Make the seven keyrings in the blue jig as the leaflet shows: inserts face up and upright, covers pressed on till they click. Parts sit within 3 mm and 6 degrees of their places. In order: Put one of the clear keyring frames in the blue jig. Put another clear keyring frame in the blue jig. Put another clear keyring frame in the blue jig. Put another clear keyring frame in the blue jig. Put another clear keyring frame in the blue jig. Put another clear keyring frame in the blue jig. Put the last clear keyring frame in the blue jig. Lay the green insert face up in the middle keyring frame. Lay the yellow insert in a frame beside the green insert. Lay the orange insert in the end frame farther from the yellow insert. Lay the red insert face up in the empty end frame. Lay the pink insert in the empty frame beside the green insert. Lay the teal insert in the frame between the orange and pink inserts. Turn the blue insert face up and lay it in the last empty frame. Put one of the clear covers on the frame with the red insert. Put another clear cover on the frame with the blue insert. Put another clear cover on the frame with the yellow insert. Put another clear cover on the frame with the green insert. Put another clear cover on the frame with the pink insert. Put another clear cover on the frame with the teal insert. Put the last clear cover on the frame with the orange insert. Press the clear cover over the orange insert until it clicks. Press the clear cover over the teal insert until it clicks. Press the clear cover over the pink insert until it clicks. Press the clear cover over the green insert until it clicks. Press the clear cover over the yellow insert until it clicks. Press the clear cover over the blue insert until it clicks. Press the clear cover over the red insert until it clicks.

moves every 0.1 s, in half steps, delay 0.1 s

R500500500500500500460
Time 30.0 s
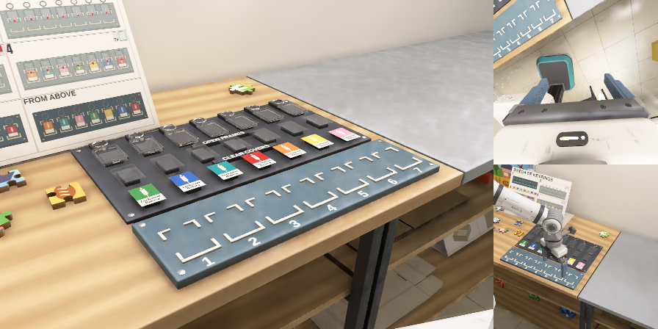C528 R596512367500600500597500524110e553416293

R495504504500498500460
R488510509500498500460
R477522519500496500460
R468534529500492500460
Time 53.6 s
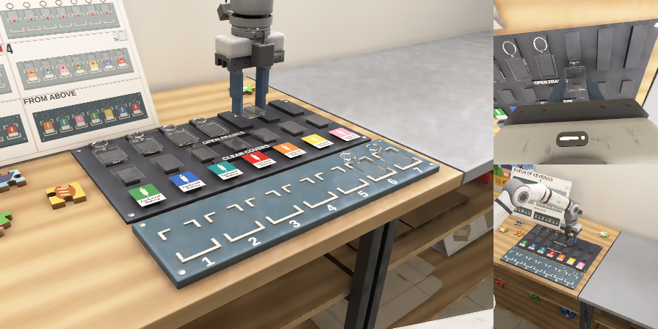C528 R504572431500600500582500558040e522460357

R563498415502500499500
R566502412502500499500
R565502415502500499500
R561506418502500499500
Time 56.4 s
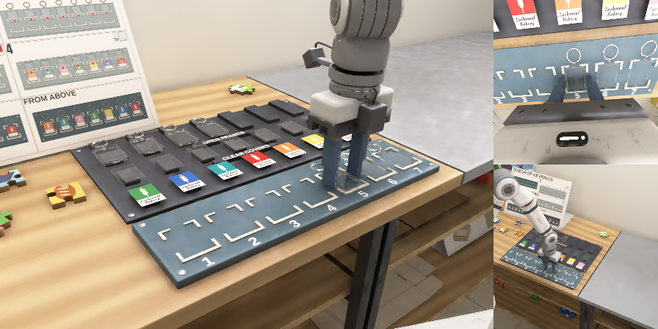C528 R536580386500600500582500558040e538439341

hold
hold
hold
hold
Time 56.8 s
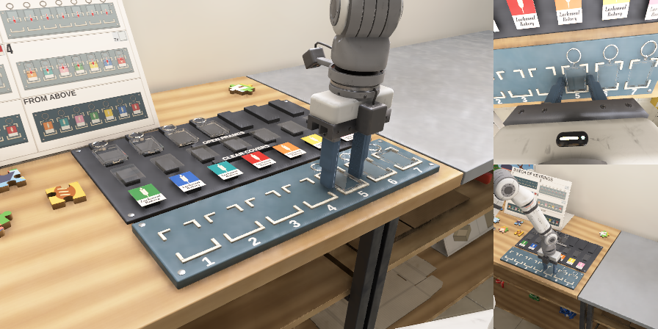C528 R536580386500600500582500558047e538439341

hold
R500488500500500500505
R498476501
R485468512
R466468529
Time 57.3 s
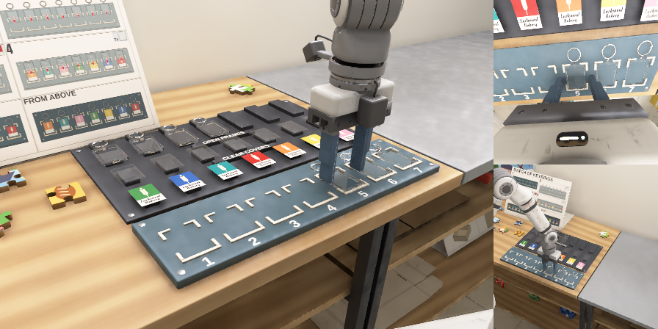C528 R535576387500600500582500558052e538437339

R441478549
R425492564
R417500569
R415500570
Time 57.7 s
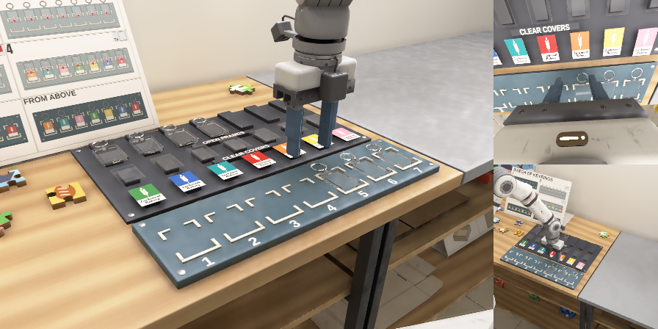C528 R523573398500600500582500558052e533439341

R417498569
R417500571
R415500571
R417502569
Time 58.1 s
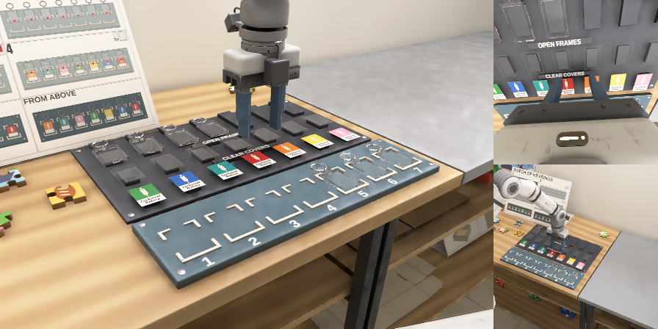C528 R505573413501600499582500558052e524448348

R427504561
R440508552
R456512537
R468514524
